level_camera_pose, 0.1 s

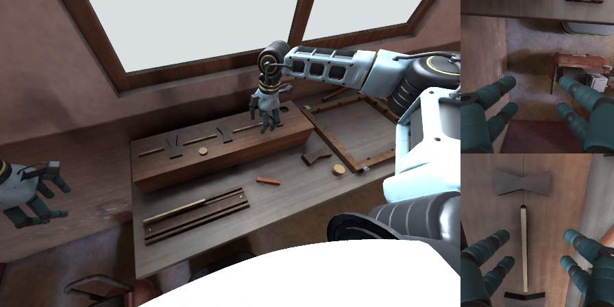R 115 442 453, 1 100 -1, 37 -1 -93, 62, tips 19 -40 131, 19 38 131, -19 37 131, -19 -37 131. L -420 410 144, 0 100 0, 40 0 -92, 49, tips 19 33 131, 19 -32 131, -19 -32 131, -19 32 131. Base. Head -20 54. Camera 570, 0 81 58, 100 0 0
R529610363501600499537499407062t500500500i500500500m500500500r500500500 L395602286500600500540500408049t500500500i500500500m500500500r500500500 B500500500 E500500

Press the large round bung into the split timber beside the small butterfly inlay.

R543609356501600499537499407070t500497500i500505500m500506500r500495500 Li500499500m500499500
